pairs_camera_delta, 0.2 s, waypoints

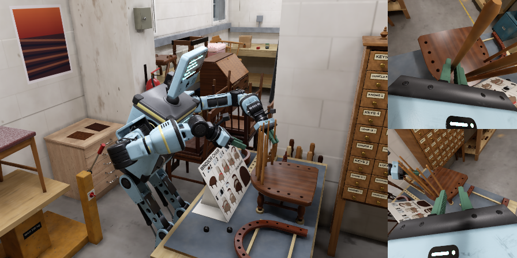R 192 63 1251, 85 36 39, 25 38 -89, 30. L 418 63 1580, 42 84 -35, -84 22 -49, 9. Base. Camera 1755, -2 -92 -39

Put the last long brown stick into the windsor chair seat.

R: position x=+0 y=-1 z=+0 | L: grip=-9 | base forward=+0 left=+0 turn_left=+0.0
